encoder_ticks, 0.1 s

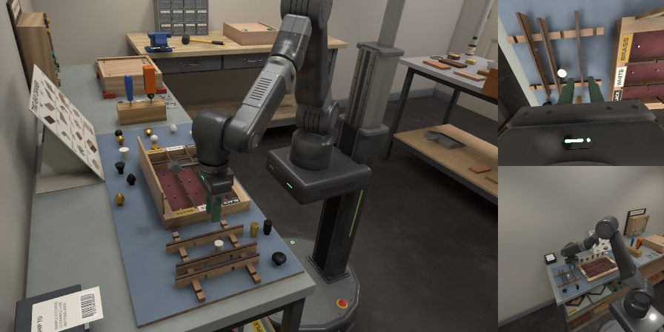R joints -35 41 79 0 60 36, 529 256 106, 0 0 -100, -2 -100 0, 26. Torso joints 476. Base. Camera 781 896 660, -40 -75 -52, -90 44 6
1645,2512,2951,2050,2729,2460,26,476,0,0,2048

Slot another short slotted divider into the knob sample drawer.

1644,2538,2966,2051,2690,2460,26,476,0,0,2048
